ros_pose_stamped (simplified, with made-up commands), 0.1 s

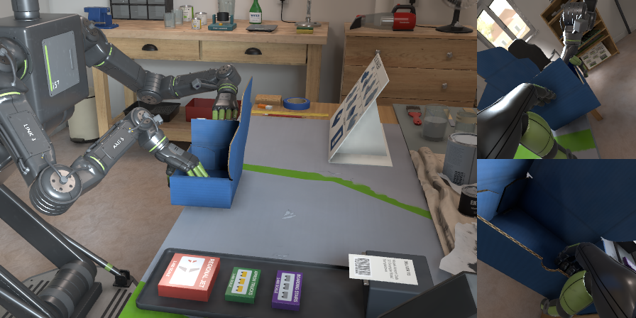R 434 -37 733, 9 1 -100, 100 2 9, 63, tips 15 9 124, 21 88 125, 4 85 124, -12 80 121, -28 82 110. L 474 191 805, 4 -37 -93, -9 92 -38, 96, tips 15 12 123, 21 -106 124, 4 -107 125, -12 -107 122, -28 -103 103. Base. Camera 768 -1213 1324, -15 91 -38, 99 17 0
right_pose: {position: {x: 0.4343, y: -0.0367, z: 0.7327}, orientation: {x: 0.701, y: 0.712, z: 0.032, w: 0.029}}
right_gripper: {position: 0.0627}
right_thumb: {thumb_x: 0.0153, thumb_y: 0.0087, thumb_z: 0.1243}
right_index: {index_x: 0.0211, index_y: 0.0882, index_z: 0.1250}
right_middle: {middle_x: 0.0041, middle_y: 0.0846, middle_z: 0.1237}
right_ring: {ring_x: -0.0120, ring_y: 0.0796, ring_z: 0.1213}
right_little: {little_x: -0.0280, little_y: 0.0818, little_z: 0.1095}
left_pose: {position: {x: 0.4736, y: 0.1905, z: 0.8049}, orientation: {x: -0.048, y: 0.980, z: -0.191, w: 0.011}}
left_gripper: {position: 0.0960}
left_thumb: {thumb_x: 0.0155, thumb_y: 0.0121, thumb_z: 0.1228}
left_index: {index_x: 0.0211, index_y: -0.1060, index_z: 0.1240}
left_middle: {middle_x: 0.0042, middle_y: -0.1066, middle_z: 0.1253}
left_ring: {ring_x: -0.0123, ring_y: -0.1067, ring_z: 0.1219}
left_little: {little_x: -0.0277, little_y: -0.1029, little_z: 0.1030}
base: {forward: 0.0000, left: 0.0000, turn_left: 0.000}

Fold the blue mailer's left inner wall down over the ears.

right_pose: {position: {x: 0.4314, y: -0.0384, z: 0.7224}, orientation: {x: 0.702, y: 0.712, z: 0.016, w: 0.018}}
right_gripper: {position: 0.0606}
right_thumb: {thumb_x: 0.0154, thumb_y: 0.0092, thumb_z: 0.1244}
right_index: {index_x: 0.0211, index_y: 0.0859, index_z: 0.1253}
right_middle: {middle_x: 0.0041, middle_y: 0.0834, middle_z: 0.1247}
right_ring: {ring_x: -0.0121, ring_y: 0.0794, ring_z: 0.1213}
left_pose: {position: {x: 0.4715, y: 0.1835, z: 0.8092}, orientation: {x: -0.031, y: 0.980, z: -0.196, w: 0.007}}
left_gripper: {position: 0.0944}
left_thumb: {thumb_x: 0.0155, thumb_y: 0.0081, thumb_z: 0.1248}
left_index: {index_x: 0.0203, index_y: -0.1014, index_z: 0.1256}
left_middle: {middle_x: 0.0042, middle_y: -0.1016, middle_z: 0.1253}
left_ring: {ring_x: -0.0123, ring_y: -0.1017, ring_z: 0.1219}
left_little: {little_x: -0.0277, little_y: -0.1009, little_z: 0.1041}
